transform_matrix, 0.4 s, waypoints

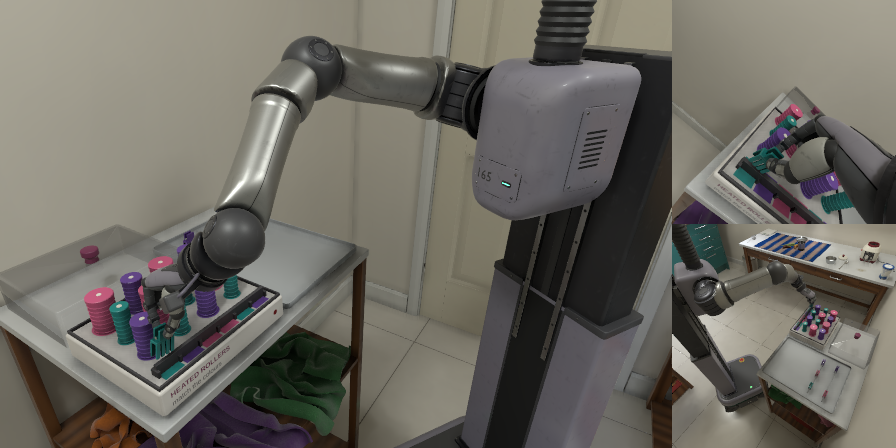R 616 -86 123, 20 -3 -98, 52 -85 13, 3, tips 13 28 104, 14 49 105, 5 38 53, -8 36 47. Base. Camera 610 445 521, -39 -80 -45, -90 44 1
matrix: 0.833 0.516 0.201 0.616 0.532 -0.846 -0.032 -0.086 0.154 0.134 -0.979 0.123; gripper: 0.003; thumb: 0.013 0.028 0.104; index: 0.014 0.049 0.105; middle: 0.005 0.038 0.053; ring: -0.008 0.036 0.047
base: 0.000 0.000 0.000

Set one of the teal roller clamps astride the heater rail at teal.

matrix: 0.841 0.510 0.182 0.616 0.520 -0.854 -0.007 -0.085 0.152 0.100 -0.983 0.118; gripper: 0.000; thumb: 0.015 0.039 0.100; index: 0.015 0.038 0.101; middle: 0.005 0.037 0.054; ring: -0.008 0.035 0.047
